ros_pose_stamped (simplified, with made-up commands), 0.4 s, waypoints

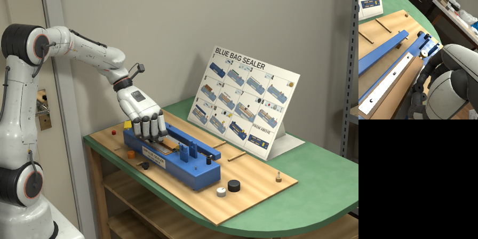R 547 99 80, 1 -2 -100, 14 -99 2, 8, tips 23 45 155, 26 86 157, 9 63 98, -14 58 89, -31 58 80. Base. Camera -321 -1293 960, 52 73 -44, 80 -60 -5
pose: {position: {x: 0.5473, y: 0.0986, z: 0.0800}, orientation: {x: 0.998, y: 0.069, z: 0.002, w: 0.011}}
gripper: {position: 0.0084}
thumb: {thumb_x: 0.0229, thumb_y: 0.0450, thumb_z: 0.1546}
index: {index_x: 0.0255, index_y: 0.0862, index_z: 0.1569}
middle: {middle_x: 0.0092, middle_y: 0.0632, middle_z: 0.0979}
ring: {ring_x: -0.0138, ring_y: 0.0582, ring_z: 0.0886}
little: {little_x: -0.0308, little_y: 0.0583, little_z: 0.0796}
base: {forward: 0.0000, left: 0.0000, turn_left: 0.000}

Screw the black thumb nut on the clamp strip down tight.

pose: {position: {x: 0.5486, y: 0.0990, z: 0.0799}, orientation: {x: 0.998, y: 0.069, z: 0.001, w: 0.011}}
gripper: {position: 0.0121}
thumb: {thumb_x: 0.0130, thumb_y: 0.0433, thumb_z: 0.1546}
index: {index_x: 0.0353, index_y: 0.0882, index_z: 0.1569}
middle: {middle_x: 0.0092, middle_y: 0.0632, middle_z: 0.0986}
ring: {ring_x: -0.0138, ring_y: 0.0582, ring_z: 0.0879}
little: {little_x: -0.0305, little_y: 0.0583, little_z: 0.0796}
base: {forward: -0.0001, left: -0.0002, turn_left: 0.000}
